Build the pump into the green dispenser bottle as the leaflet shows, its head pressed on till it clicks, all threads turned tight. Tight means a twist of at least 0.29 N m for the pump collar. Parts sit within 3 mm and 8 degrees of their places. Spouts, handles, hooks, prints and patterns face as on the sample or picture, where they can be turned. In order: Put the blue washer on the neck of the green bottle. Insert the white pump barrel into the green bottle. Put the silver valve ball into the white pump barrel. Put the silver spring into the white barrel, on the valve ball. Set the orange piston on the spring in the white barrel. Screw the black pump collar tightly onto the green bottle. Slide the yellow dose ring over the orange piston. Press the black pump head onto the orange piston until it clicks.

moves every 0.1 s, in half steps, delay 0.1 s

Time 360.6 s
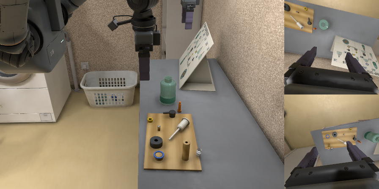C530 R501585425500600500501500600094e440507382 L549578527500600500501500600094e474520541

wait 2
R502498496
R502496490502502499500
R504494483503504497500
R505492475502504496500e481498490
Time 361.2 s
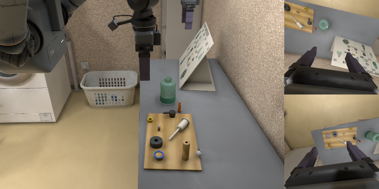C530 R501585423501600501502499600094e439507381 L549578527500600500501500600094e474520541

R507488468503506495500e475494489
R508486462506508495500e472498484
R508486457506508495500e468502480
R507486452506508492500e465504477
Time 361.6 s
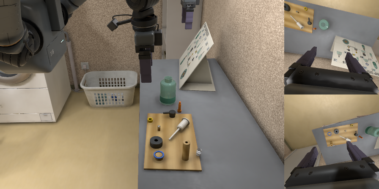C530 R503582416504600504507495600094e434507378 L549579527500600500501500600094e474520541

R505484447508510491500e460504473
R504484439511510491500e457506473
R503486435511510491500e453512471
R501488432512510490500e452516470
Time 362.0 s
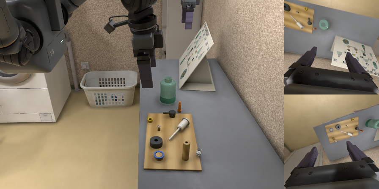C530 R504578403512599511514487598094e425508372 L549578527500600500501500600094e474520541

R500490430514510489500e448520468
R498494429515510487500e449526467
R497500430515510487500e449532467
R497504430517510486500e451538465
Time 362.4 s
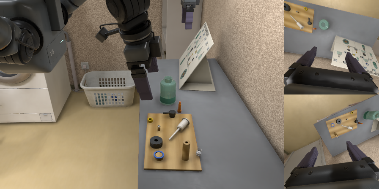C530 R504577387522595521520475595094e414513365 L549578527500600500501500600094e474520541

R495510431519508485500e451544465
R493518435519506485500e455550467
R496528441519506485500e460558468
R499534449521504485500e467560470
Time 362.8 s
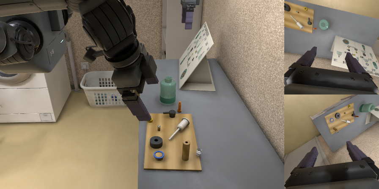C530 R502580372534588533521459589094e403522357 L549579527500600500501500600094e474520541

R501540457521502485500e473564473
R505548468520502486500
R506556482520502489500
R509562492518502493500e499570480
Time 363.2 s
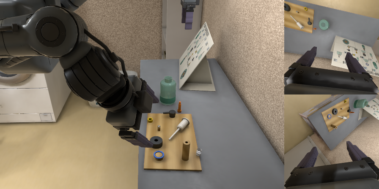C530 R503590364544577546517442580094e397537351 L549578527500600500501500600094e474520541

R512568505519500498500e512570483
R517570520517500502500e521566488
R520570533515500506500e529564491
R521568545513498510500e539558494
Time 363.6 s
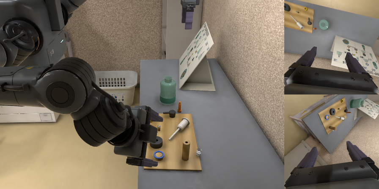C530 R505603365545570555516433572094e399553347 L549578527500600500501500600094e474520541

R522562555512494511500e546552499
R522558562507492512500e550548501
R525552568505490512500e556540505
R527542571502488512500e562526509
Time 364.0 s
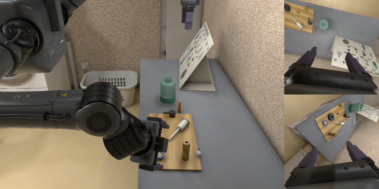C530 R510617377537568563520428567094e409565347 L549578527500600500501500600094e474520541

R525536568497486513500e565514513
R522530565493486511500e564506515
R521524560490486510500e565502519
R519518557488484510500e565492522
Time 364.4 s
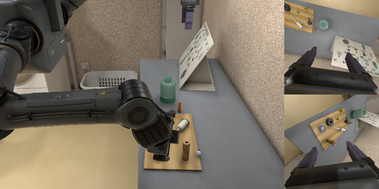C530 R516626393524572565519431570094e424569350 L549578527500600500501500600094e474520541

R518512547484486508500e560480523 Le498500501
R515506537481486508500e559474524
R516504529479486507500e556466527
R515500521478488505500e549464525
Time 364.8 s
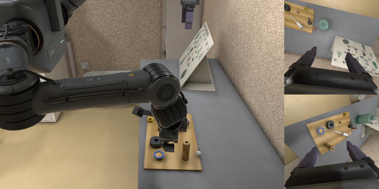C530 R521629404510582557514442581094e438565355 L549578527500600500501500600094e474520541

R513496510477490503500e542462525
R513496503474490503500e539462525
R512494495473490502500e538460531
R513494487473490502500e531454529
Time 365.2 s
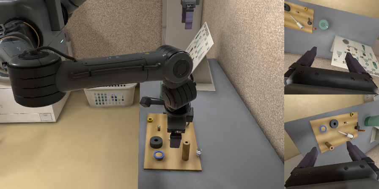C530 R524628406504591541508459591094e448557361 L549578527500600500501500600094e474520541

R512492480473490502500e530456530
R511490475474492500500e523458528
R508490475477494501500e519462526
R506490472478494502500e518468524
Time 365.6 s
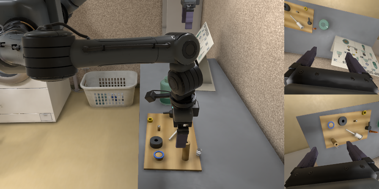C530 R526626401501598522502478597094e454547367 L549579527500600500501500600094e474520541

R507488471480494501500e515466524
R508488472482496500500e509468521
R505488475484498500500e508478516
R505490481487498500500e507482515
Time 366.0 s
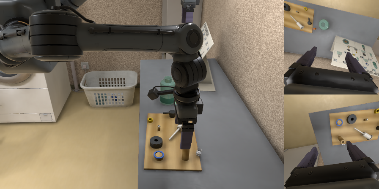C530 R527623395500600508499492600094e457540372 L549578527500600500501500600094e474520541

R504492483490498500500
R503494487493498501500
R501496492494498499500
hold
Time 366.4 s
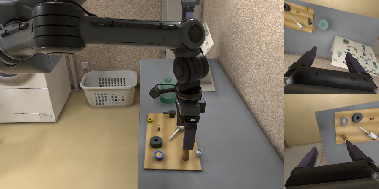C530 R528622392500600501497499600094e458537375 L549578527500600500501500600094e474520541

R500498500
hold
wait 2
B504503497
B514509488
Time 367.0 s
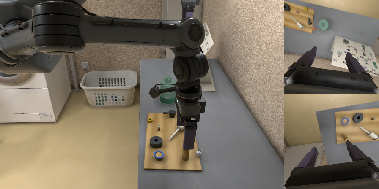C530 R528621391500600500497500600094e458537375 L549578527500600500501500600094e474520541

B528517477
B539523469
B545527464
B545527463
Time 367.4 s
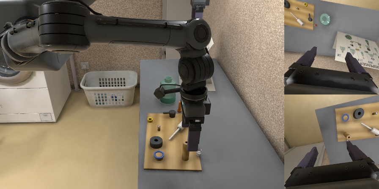C530 R533622389500600500503500600094e462537377 L562579523500600500507500600094e488520542

B541524467
B532518475
B518511485
R496502498
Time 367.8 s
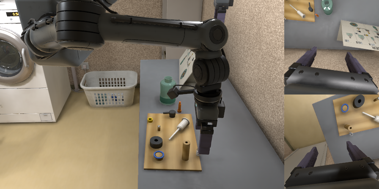C530 R541621386500600500513500599094e468537381 L583578516500600500517500598094e511520542

hold
hold
hold
hold
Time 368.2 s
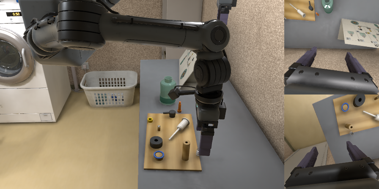C530 R540622385500600500514500599094e468537381 L584579515500600500518500598094e513520542

hold
R489510509500484500460 L477502501496532508500
R480522519500466500460 L453506503493566516500
R470530527500446500460 L444508505487580519500
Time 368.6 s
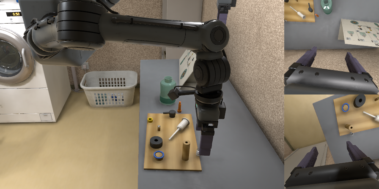C530 R539622386500600500509500600094e468537380 L582579515498600499528502596094e512518544

R466532534500430500500 L443510503481584518500
R464530535500422500500e481498490 L443512503474588516500
R464526535500420500470e484494493 L442514501470590514500
R466522534500420500500e485498491 L442518501462590511500
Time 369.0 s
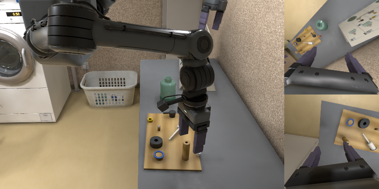C530 R532629393500600500460500591067e463538378 L569581516481598492579520558094e510511555

R464522532501418502500e487512487 L442520501455590506500
R466522534501418502500e487516487 L443522500448588499500
R467520532500420500500e488506492 L445522499442586496500
R467522532500420500500e491508492 L446526500436584488500
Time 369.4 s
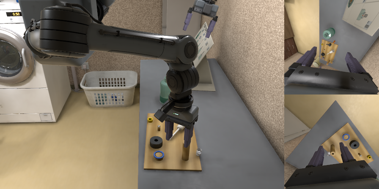C530 R524634401500600500413500550051e460539375 L556586516467592478594531485094e510510574

R466524531500420500500e491520489 L450528499431578482500
R464532532500420500500 L453530500428572476500e505566613
R469538531500420500500 L455532498425566469500e499576609
R473552527500426500500e506532495 L460532499426558460500e487576607
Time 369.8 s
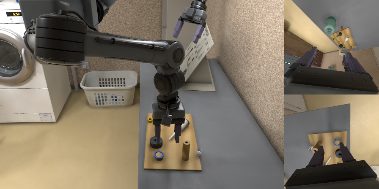C530 R517640408500600500401500490051e458542373 L544592516458580457566494425094e510519598

R477566522500438500500e508552491 L462534501425552453500e479578597
R485560513500464500500e508550494 L464536501425544447500e473586593
R495544504500488500500e506534498 L470536499429534442500e467584582
R500524500 L473538499434526435500e459584576
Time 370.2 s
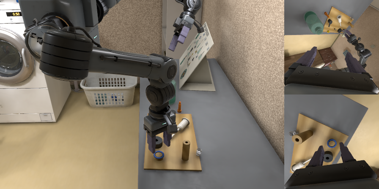C530 R512653413500600500415500448051e460551372 L535599516460562432520434428094e506537620

L477538501438520432500
L480538501445514426500e454574554
L484540503450506424500
L487540503458500423500
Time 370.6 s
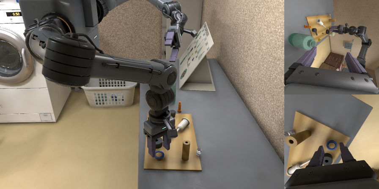C530 R512656413500600500415500447051e461553372 L530607516475541413467411467094e497554634

L490538503465496423500e463550528
L493540504472492425500e465548521
L493540504477490425500e473542514
L497538505483486429500
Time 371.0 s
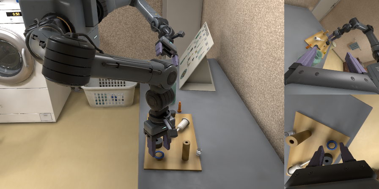C530 R512656413500600500415500447051e461553372 L527616516496524403422439488094e488566641

L499536506488484432500
L501536504493484435500e494536499
L500532503497484443500e499536496
L500520503499488467500e502520496
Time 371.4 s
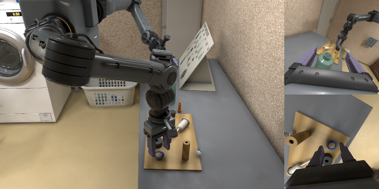C530 R512656413500600500415500447051e461553372 L527624517517510402403485482094e485574642

L501506502501496489500
hold
hold
R498510501 L501516486
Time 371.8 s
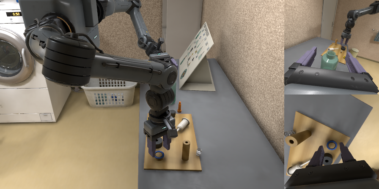C530 R512656413500600500415500447051e461553372 L527627518523507403403500477094e485576641

R498520501e500518497 L506532472
R499520498e500522497 L510544458
R499516498e502516499 L509554451498500501500
R500514500e503510500 L510556450
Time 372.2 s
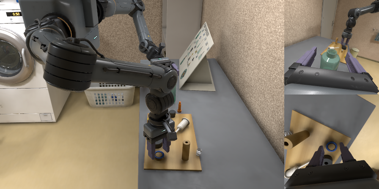C530 R512658413500600500415500447051e461556372 L528632514523507403403500477094e492580636

R500514500e504508502 L510550455
Re500508500 L508538465
L505526478
R500500500 L502516490
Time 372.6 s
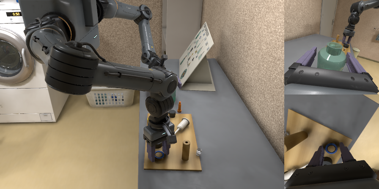C530 R511661413500600500415500447051e462557372 L530643503522507403403500477094e501589626

L500504497
hold
hold
R500500500500500500482 L500500500500500500478
hold
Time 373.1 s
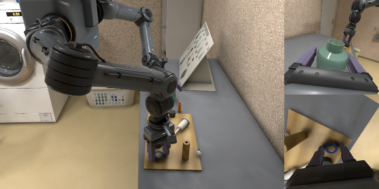C530 R512662413500600500415500447051e461558372 L530646501523507403403500477094e502591624

hold
hold
hold
hold
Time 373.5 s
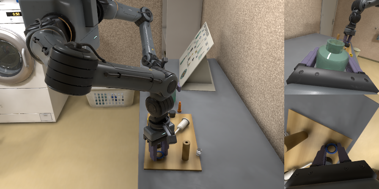C530 R512662413500600500415500447037e462558372 L531646501523507403403500477079e502591624

R501492504
R502476512500500500495
R507462533 L500500500500500500490
R511454564
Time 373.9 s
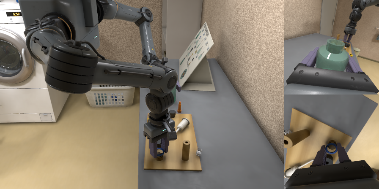C530 R512659414500600500415500447037e462557372 L531646501523507403403499477079e502591624

R514452587
R516454595e562470547
R517458600501500502500e565472553
R519460601e564470562
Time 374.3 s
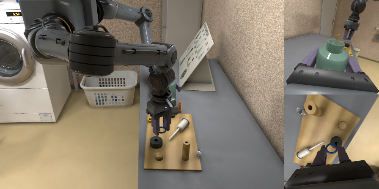C530 R515647434500600500415500447037e472551379 L531646501523507403403499477079e502591624

R519462601e560456570
R519464601e558456579
R517466600e551470575
R517466603e547480576
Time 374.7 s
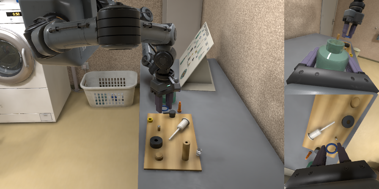C530 R519639457500600500415500447037e486543395 L531646501523507403403499477079e502591624

R518466604e543478584
R518470604e535464593
R518472604e529466595
R518474604e526482595
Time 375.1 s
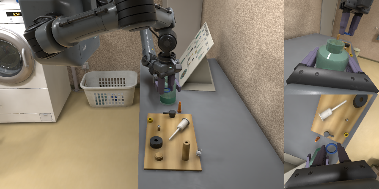C530 R524632480500600500415500447037e496537414 L531646501523507403403499477079e502591624

R518480604e522494593
R517488603e518498594
R514498587
R510512556
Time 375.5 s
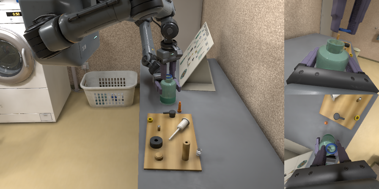C530 R527628503500600500415500447037e501534436 L531646501523507403403499477079e502591624

R506516529
R503510510
R501502502
hold
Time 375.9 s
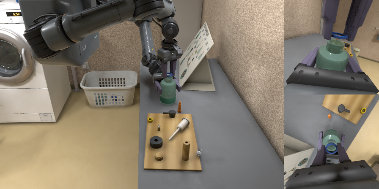C530 R529631509500600500415500447037e502536444 L531646501523507403403499477079e502591624

hold
R502504499
R502508499
R502508499
R500508500
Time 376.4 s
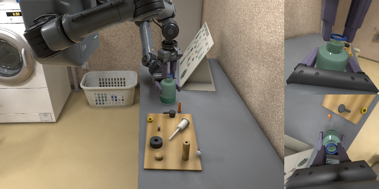C530 R529632509500600500415500447037e503537444 L531646501523507403403499477079e502591624

hold
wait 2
R500500500500500500514
hold
hold
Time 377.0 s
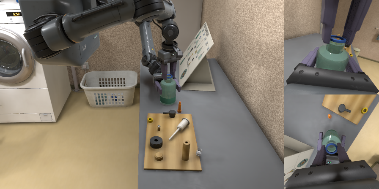C530 R529632509500600500415500447037e503537444 L531646501523507403403499477079e502591624

hold
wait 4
R500500500500500500484
hold
hold
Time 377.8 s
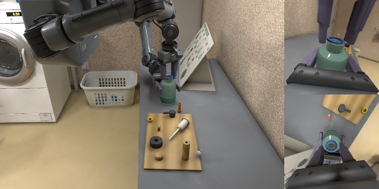C530 R529632509500600500415500447051e503538444 L531646501523507403403499477079e502591624

hold
hold
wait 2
R498498504
R498498507
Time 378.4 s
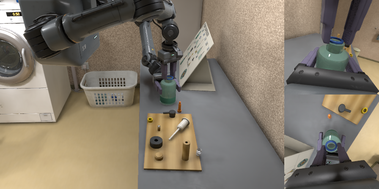C530 R529632509500600500415500447037e503538444 L531646501523507403403499477079e502591624

R498500507
R497502505
hold
hold
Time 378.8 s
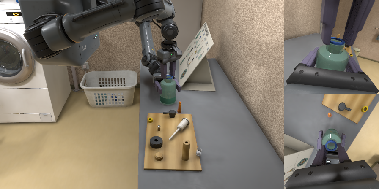C530 R528632510500600500415500447037e503538445 L531646501523507403403499477079e502591624

hold
R502500499500500500513
hold
R500500500
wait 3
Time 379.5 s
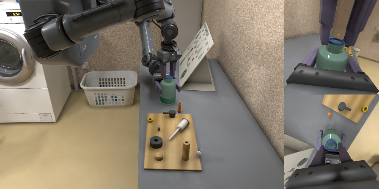C530 R528632510500600500415500447049e503538445 L531646501523507403403499477079e502591624

hold
hold
R500482497
R502466493500496500500
R510468474501480502500
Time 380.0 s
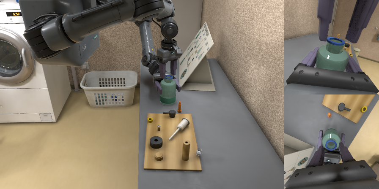C530 R528631510500600500415500447050e503537445 L531646501523507403403499477079e502591624

R516480453503462503500
R519496438504444505500
R521512434504428505500e488484458
R519520438505422506500e490486472
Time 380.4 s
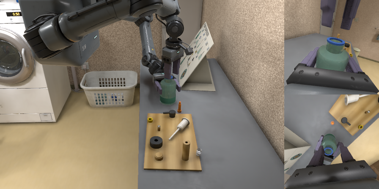C530 R532627499497600502438500421050e500533437 L531646501523507403403499477079e502591624

R517522445504420507500
R516524448502420509500
R516526448501422507500
R515528446501422507500
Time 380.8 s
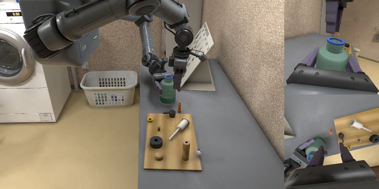C530 R535632488491600501488500401050e499530433 L531646501523507403403499477079e502591624

R515528446498420507500
R518532444496420508500e504504517
R520536439495422507500e511526501
R521544434497432505500e516546482
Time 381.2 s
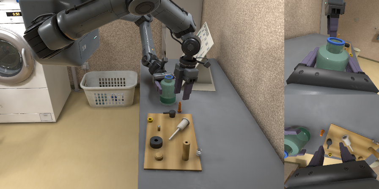C530 R539639474486599491553500415050e499530436 L531646501523507403403499477079e502591624

R522550435497446503500e515552474
R516546450497470503500e511550473
R508534472498490501500e508542478
R504518489
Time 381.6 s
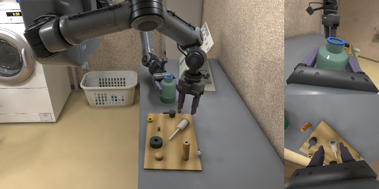C530 R543648462488598485577500437050e502541431 L531646501523507403403499477079e502591624

R500506497
hold
hold
R500510500502500499500
R500520500
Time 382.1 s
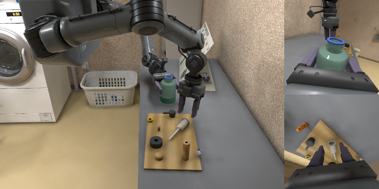C530 R544651461488598485578500437050e503544430 L531646501523507403403499477079e502591624

R500532500502500499500
R501538502
R500536500
R500528500e506530501
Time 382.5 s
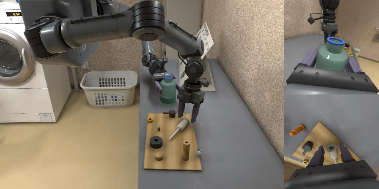C530 R544658461489598486578500437050e504548430 L531646501523507403403499477079e502591624

R500514500
R500504500
R500500500
hold
R500500500500500500482
hold
